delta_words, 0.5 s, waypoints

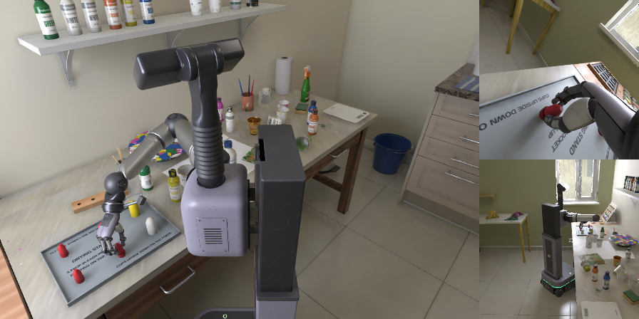R -393 746 640, 16 98 -7, -39 0 -92, 21, tips 13 21 104, 20 55 105, 6 55 105, -8 34 55. Base. Camera 784, -1 55 83, 100 2 0

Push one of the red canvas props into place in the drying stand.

R right 0 close 19t500509498i500493499m499493499r500500498 B500500500
